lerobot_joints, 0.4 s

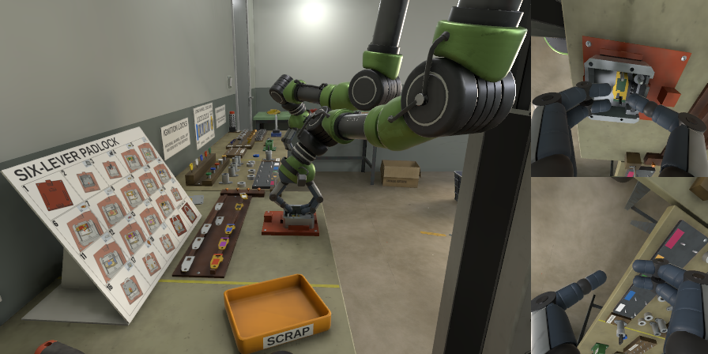R joints 46 2 94 -40 -102 -84, 296 -542 107, 0 0 -100, 85 53 0, 32, tips 0 -25 130, 12 24 131, -12 24 131. L joints -67 6 76 -40 -71 -101, 315 -156 33, 0 0 -100, 100 4 0, 20, tips 0 19 129, 12 -18 130, -12 -18 130. Torso joints 816. Base. Camera 330 602 372, 8 -95 -30, -100 -8 -2
{"right_j1.pos": 45.8, "right_j2.pos": 1.6, "right_j3.pos": 94.3, "right_j4.pos": -39.9, "right_j5.pos": -102.1, "right_j6.pos": -84.4, "right_grip.pos": 26, "right_thumb_x.pos": 0.0, "right_thumb_y.pos": -25.1, "right_thumb_z.pos": 129.8, "right_index_x.pos": 11.5, "right_index_y.pos": 24.3, "right_index_z.pos": 130.5, "right_middle_x.pos": -11.5, "right_middle_y.pos": 24.3, "right_middle_z.pos": 130.5, "left_j1.pos": -66.7, "left_j2.pos": 6.0, "left_j3.pos": 76.4, "left_j4.pos": -39.5, "left_j5.pos": -70.6, "left_j6.pos": -101.5, "left_grip.pos": 16, "left_thumb_x.pos": 0.0, "left_thumb_y.pos": 19.5, "left_thumb_z.pos": 129.0, "left_index_x.pos": 11.5, "left_index_y.pos": -18.4, "left_index_z.pos": 130.3, "left_middle_x.pos": -11.5, "left_middle_y.pos": -17.5, "left_middle_z.pos": 130.0, "t1.pos": 815.8, "forward.pos": 0.0, "left.pos": 0.0, "turn_left.pos": 0.0}

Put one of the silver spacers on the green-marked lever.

{"right_j1.pos": 45.8, "right_j2.pos": 1.6, "right_j3.pos": 94.3, "right_j4.pos": -39.9, "right_j5.pos": -102.1, "right_j6.pos": -84.4, "right_grip.pos": 26, "right_thumb_x.pos": 0.0, "right_thumb_y.pos": -24.8, "right_thumb_z.pos": 129.3, "right_index_x.pos": 11.5, "right_index_y.pos": 24.6, "right_index_z.pos": 130.6, "right_middle_x.pos": -11.5, "right_middle_y.pos": 24.6, "right_middle_z.pos": 130.6, "left_j1.pos": -64.1, "left_j2.pos": 4.2, "left_j3.pos": 81.6, "left_j4.pos": -38.7, "left_j5.pos": -71.5, "left_j6.pos": -105.7, "left_grip.pos": 18, "left_thumb_x.pos": 0.0, "left_thumb_y.pos": 20.5, "left_thumb_z.pos": 129.0, "left_index_x.pos": 11.5, "left_index_y.pos": -19.0, "left_index_z.pos": 130.3, "left_middle_x.pos": -11.5, "left_middle_y.pos": -19.5, "left_middle_z.pos": 130.0, "t1.pos": 815.8, "forward.pos": 0.1, "left.pos": 0.0, "turn_left.pos": 0.0}
